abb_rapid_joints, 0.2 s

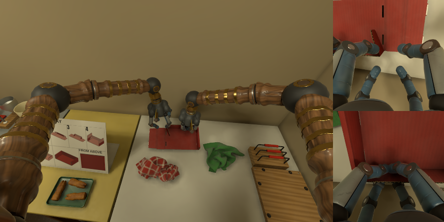R joints 24 87 -119 85 81 -57 19, 750 -83 65, 14 1 -99, 66 75 10, 1, tips 0 -10 178, 10 0 177, -1 11 177, -11 1 178. L joints 30 81 -105 84 88 -68 11, 740 80 112, -1 -15 -99, -73 68 -9, 62, tips 0 41 179, 40 -1 179, 0 -41 179, -41 0 179. Torso joints 478. Base. Camera 120 5 864, 69 5 -72, 8 -100 0
T_ROB_R: MoveAbsJ [23.5,87.0,-119.3,85.3,80.8,-56.6,18.8], vmax, fine, tool0;
T_ROB_R: g_MoveTo 1.5;
T_ROB_R: Set_thumb [0.0,-9.9,177.8];
T_ROB_R: Set_index [9.7,-0.5,177.3];
T_ROB_R: Set_middle [-0.9,11.2,177.1];
T_ROB_R: Set_ring [-11.1,0.7,177.8];
T_ROB_L: MoveAbsJ [30.1,80.6,-104.9,83.7,87.5,-67.7,11.1], vmax, fine, tool0;
T_ROB_L: g_MoveTo 61.8;
T_ROB_L: Set_thumb [0.0,40.5,178.8];
T_ROB_L: Set_index [40.2,-0.9,178.8];
T_ROB_L: Set_middle [0.2,-40.9,179.0];
T_ROB_L: Set_ring [-40.7,-0.2,178.7];
Set_torso [478.4];
Set_base [0.0,0.0,0.0];

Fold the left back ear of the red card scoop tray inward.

T_ROB_R: MoveAbsJ [23.5,86.9,-119.3,85.1,80.9,-56.6,18.6], vmax, fine, tool0;
T_ROB_R: g_MoveTo 0.0;
T_ROB_R: Set_thumb [0.0,18.5,156.6];
T_ROB_R: Set_index [-36.3,3.5,130.3];
T_ROB_R: Set_middle [4.1,-22.8,152.1];
T_ROB_R: Set_ring [25.9,-13.3,147.8];
T_ROB_L: MoveAbsJ [33.2,78.8,-103.4,82.4,92.4,-70.0,-1.7], vmax, fine, tool0;
T_ROB_L: g_MoveTo 61.9;
T_ROB_L: Set_thumb [0.0,39.9,179.0];
T_ROB_L: Set_index [40.2,0.2,178.8];
T_ROB_L: Set_middle [0.2,-41.1,179.2];
T_ROB_L: Set_ring [-40.6,-0.2,178.8];
